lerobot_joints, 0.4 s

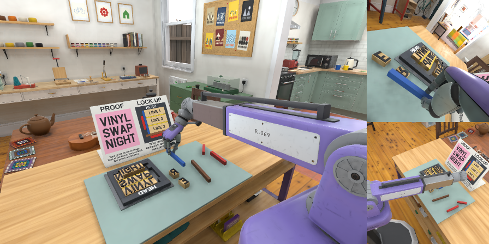R joints 1 81 200 36 -89 -104, 688 97 76, -1 -1 -100, -17 99 -1, 0, tips 16 42 121, 15 65 123, 6 35 78, -8 28 65, -17 31 57. Torso joints 708. Base. Camera -33 394 550, 83 -41 -38, -43 -90 1
{"j1.pos": 0.8, "j2.pos": 80.7, "j3.pos": 200.3, "j4.pos": 35.9, "j5.pos": -89.0, "j6.pos": -103.8, "grip.pos": 0, "thumb_x.pos": 15.6, "thumb_y.pos": 42.3, "thumb_z.pos": 121.1, "index_x.pos": 15.4, "index_y.pos": 64.9, "index_z.pos": 122.5, "middle_x.pos": 6.5, "middle_y.pos": 34.8, "middle_z.pos": 78.4, "ring_x.pos": -7.6, "ring_y.pos": 28.0, "ring_z.pos": 64.8, "little_x.pos": -17.1, "little_y.pos": 31.0, "little_z.pos": 56.9, "t1.pos": 707.7, "forward.pos": 0.0, "left.pos": 0.0, "turn_left.pos": 0.0}

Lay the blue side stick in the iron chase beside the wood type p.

{"j1.pos": -8.2, "j2.pos": 79.8, "j3.pos": 189.3, "j4.pos": 37.5, "j5.pos": -82.8, "j6.pos": -97.2, "grip.pos": 0, "thumb_x.pos": 16.6, "thumb_y.pos": 56.5, "thumb_z.pos": 115.1, "index_x.pos": 17.3, "index_y.pos": 51.9, "index_z.pos": 119.5, "middle_x.pos": 6.5, "middle_y.pos": 33.7, "middle_z.pos": 73.4, "ring_x.pos": -8.6, "ring_y.pos": 29.0, "ring_z.pos": 62.8, "little_x.pos": -16.7, "little_y.pos": 31.2, "little_z.pos": 57.3, "t1.pos": 707.8, "forward.pos": 0.2, "left.pos": 0.0, "turn_left.pos": 0.0}
